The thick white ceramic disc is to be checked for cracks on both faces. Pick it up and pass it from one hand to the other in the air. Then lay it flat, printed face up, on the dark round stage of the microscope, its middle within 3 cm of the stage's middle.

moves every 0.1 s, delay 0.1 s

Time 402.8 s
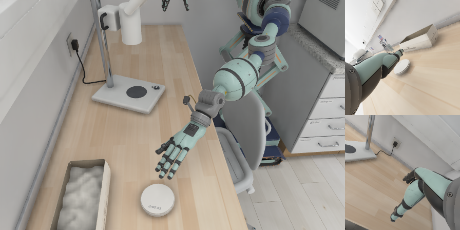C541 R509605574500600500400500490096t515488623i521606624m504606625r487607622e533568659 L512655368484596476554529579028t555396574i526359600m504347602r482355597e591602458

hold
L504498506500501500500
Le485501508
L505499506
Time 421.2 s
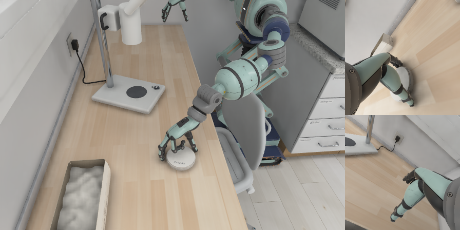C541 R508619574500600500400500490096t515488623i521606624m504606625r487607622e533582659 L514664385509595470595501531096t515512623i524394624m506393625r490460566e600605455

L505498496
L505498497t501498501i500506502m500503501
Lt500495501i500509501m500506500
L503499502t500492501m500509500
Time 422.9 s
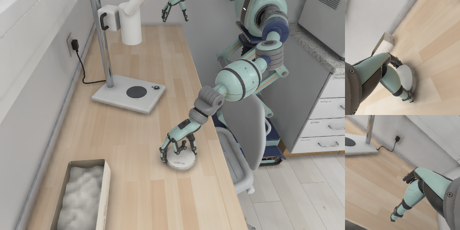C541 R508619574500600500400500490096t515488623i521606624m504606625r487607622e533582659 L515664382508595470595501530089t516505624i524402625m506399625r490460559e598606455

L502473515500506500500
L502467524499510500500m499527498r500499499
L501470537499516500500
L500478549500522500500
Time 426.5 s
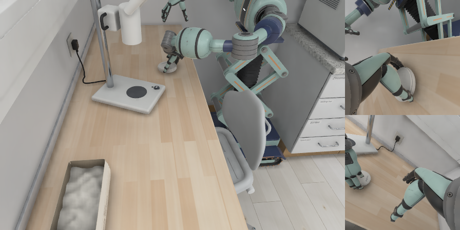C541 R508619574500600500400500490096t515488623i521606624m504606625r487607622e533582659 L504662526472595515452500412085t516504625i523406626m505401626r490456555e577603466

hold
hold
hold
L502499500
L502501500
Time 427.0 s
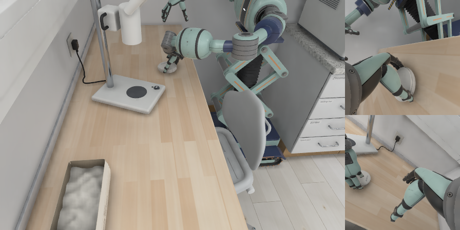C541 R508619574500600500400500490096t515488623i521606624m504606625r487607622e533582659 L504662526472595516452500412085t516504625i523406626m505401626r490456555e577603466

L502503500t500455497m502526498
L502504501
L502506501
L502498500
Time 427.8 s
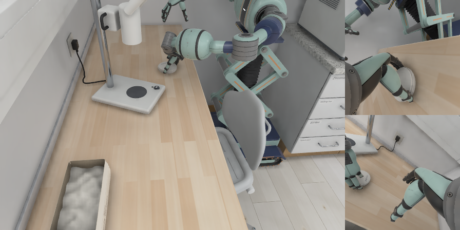C541 R508619575500600500400500490096t515488623i521606624m504606625r487607622e533582659 L504663526473595516452501412085t515504624i523407626m506402626r490456555e577604466

hold
L501500501t500472501i498513501m501516500
Lt500495501i500502500m500503500
Lt500501500i500499500m500499500
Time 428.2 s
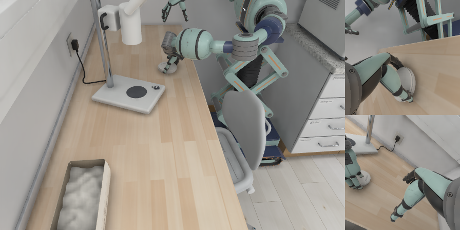C541 R508619575500600500400500490096t515488623i521606624m504606625r487607622e533582659 L504663526472595516452501412086t515505624i524406626m506401626r490456555e577604466

hold
Li499499500m500499500
Lt499500500i499499500m500499500
Lt499502499i500497500m500497500
Li500496500m500497500
Li500498500m500498500
L502499500t500501500i500498500r500501502
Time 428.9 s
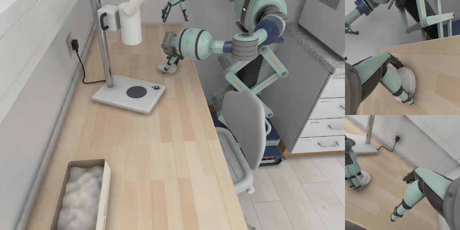C541 R508619575500600500400500490096t515488623i521606624m504606625r487607622e533582659 L504663526472595515452500412095t515509623i523401626m506397625r490456555e577604466

Lt500500501i500497500r500501505
Lr500501505
Li500498500r500501505
Lr500501505
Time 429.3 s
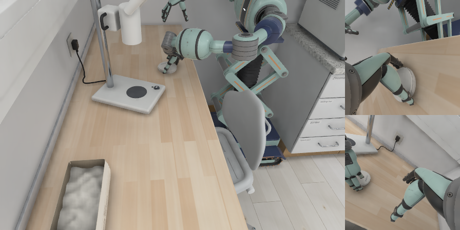C541 R508619575500600500400500490096t515488623i521606624m504606625r487607622e533582659 L504663526472595515452500412096t515509624i524397625m506397625r490458561e577604466

Lr500501504
Lr500501504
Lr500501502
hold
hold
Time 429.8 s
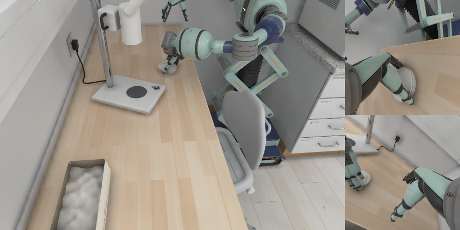C541 R508619575500600500400500490096t515488623i521606624m504606625r487607622e533582659 L504663526472595515452500412096t515509624i523399626m506397625r490460566e577604466

hold
Ri501500500r500495501
Rm501500500r500472499
Ri502500500m502500500r501440477
Rr502441452
Rr505467451
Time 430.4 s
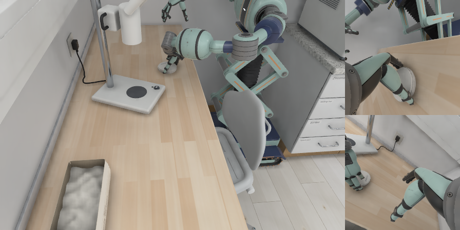C541 R508619575500600500400500490096t515488623i523605624m506606625r488548600e533582659 L504663526472595515452500412096t515509624i523399626m506397625r490460566e577604466

Rr502492467
hold
Rr500500495
R501501497500498500500r500500498 L502496500t500503499i500496499m500498500
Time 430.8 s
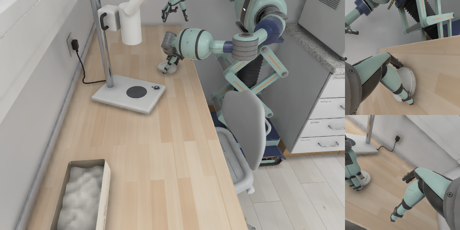C541 R508619575500600500400500490096t515488623i523606624m506606625r490540567e533582659 L504663526472595515452500412096t515509624i523399626m506397625r490460566e577604466

R499507489501494500500 L504489499m500497500
R496515478501488501500 L506481497
R493522467501482501500 L509472493
R490527460501478500500 L511466489i500499500e501490500
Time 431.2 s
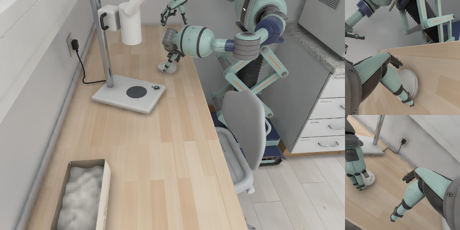C541 R506624566500600501403500475096t515488623i523606624m506606625r490540566e532586654 L506656525472595515452500412096t514512623i524395624m506394626r490460566e580602465

R490529458499478499500 L513467485t501500500e503488499
R490530459496479498500 L513469482
R489532460493480497500 L514469479
R489532462489482494500 L514470479
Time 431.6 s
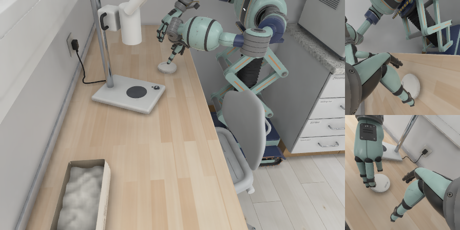C541 R501637549503600498415501447096t515488623i523606624m506606625r490540566e530596646 L511643517472595515452500412096t515512623i523395625m506394626r490460566e586597461

R489533462486485491500 L514470478
R489530467484488490500 L512474479
R492524475486491492500 L510479483
R495516483490495494500 L508486489
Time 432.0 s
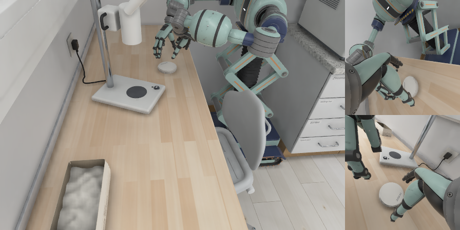C541 R497650534518597481427500432096t515488623i523606624m506606625r490540566e529611640 L515632509472595516452500412096t515512623i523395625m506394626r490460566e592596459

R499507492495498497500 L505492496
R501501498
R502499501499500500500
hold
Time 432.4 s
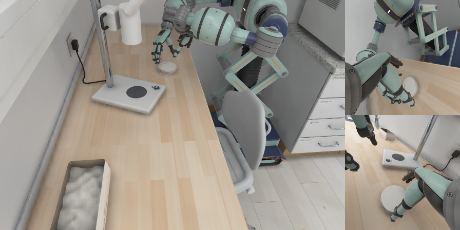C541 R497652532521595477428499430096t515488623i523606624m506606625r490540566e530614639 L516630508472595515452500412096t515512623i523395625m506394626r490460566e593595458

hold
hold
R503498500
R504498500
L501499500
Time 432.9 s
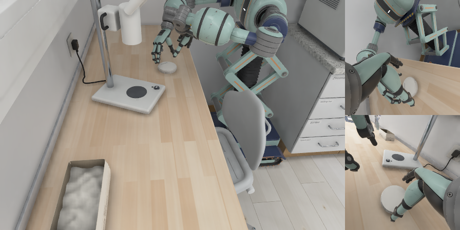C541 R497652532521595477428499430096t515488623i523606624m506606625r490540566e530614640 L516630508472595515452500412096t515512623i523395625m506394626r490460566e593595458

hold
hold
hold
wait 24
R496512503
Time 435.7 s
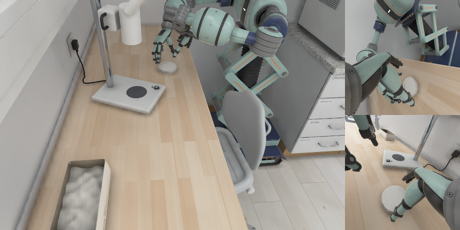C541 R497652532521595477428499430096t515488623i523606624m506606625r490540566e530614640 L516630508472595515452500412096t515512623i523395625m506394626r490460566e593595458

R491525506
R492526506
R497517503
R502508501
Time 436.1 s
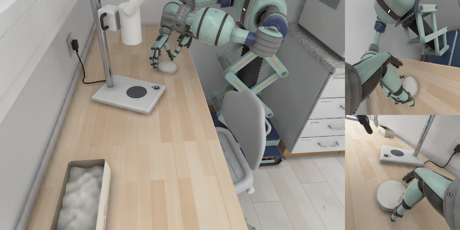C541 R494660534521595477428499430096t515488623i523606624m506606625r490540566e530618640 L516630508472595515452500412096t515512623i523395625m506394626r490460566e593595458

hold
hold
hold
hold
hold
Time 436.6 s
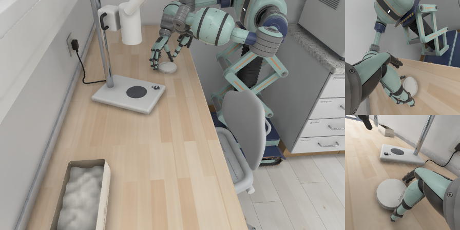C541 R494662534521595477428499430096t515488623i523606624m506606625r490540566e530619640 L516630508472595515452500412096t515512623i523395625m506394626r490460566e593595458

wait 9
R501501500
R501504500
R502505500
R502505500
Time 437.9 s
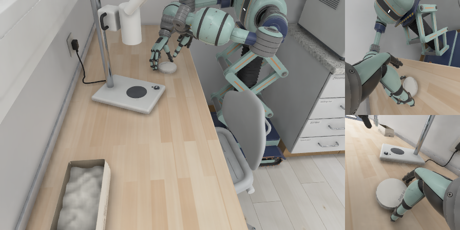C541 R494663534521595477428499430096t515488623i523606624m506606625r490540566e530620640 L516630508472595515452500412096t515512623i523395625m506394626r490460566e593595458

R502499501
hold
hold
hold
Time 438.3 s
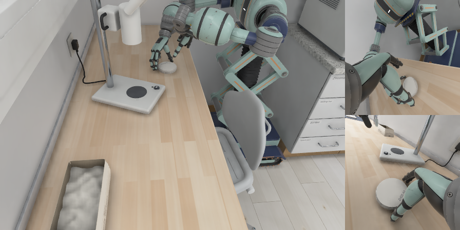C541 R494663534521595477428499430096t515488623i523606624m506606625r490540566e530620640 L516630508472595515452500412096t515512623i523395625m506394626r490460566e593595458

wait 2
R505499497
R507499495
R508499494
R507499495t500502500i500495501m500498500
